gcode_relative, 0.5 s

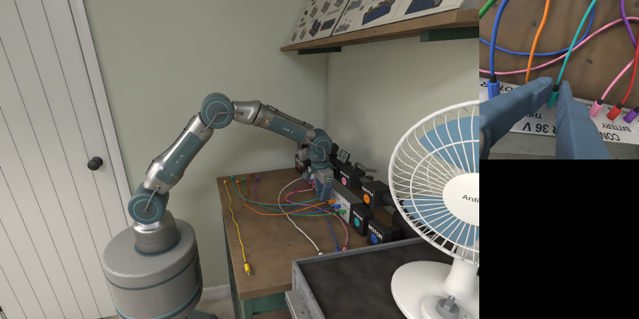R 689 10 42, 14 13 -98, -5 99 13, 11. Base. Camera 268 -860 568, 11 93 -35, 99 -14 -7

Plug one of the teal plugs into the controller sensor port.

G91 G1 X-0.9 Y0.1 Z-1.0 A0.0 B0.3 C0.0 S16.8
